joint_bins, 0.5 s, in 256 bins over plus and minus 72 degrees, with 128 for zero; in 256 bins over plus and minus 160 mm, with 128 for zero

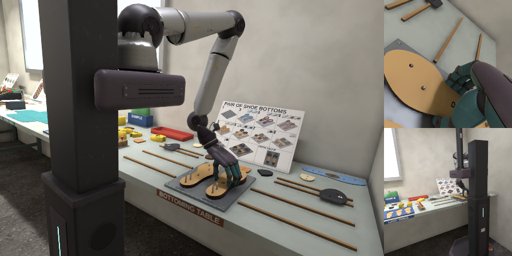R joints 11 78 3 120 56 -50 25, 335 -148 29, 6 -3 -100, 10 -99 4, 52, tips 16 12 124, 21 80 125, 4 77 125, -12 78 121, -28 75 109. Torso joints 853. Base. Camera -315 -473 378, 77 59 -23, 62 -78 7

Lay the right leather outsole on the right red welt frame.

128 128 128 128 128 128 128 142 128 115 129 128 136 128 128 133 129 128 131 128 128 130 128 128 128 128 128
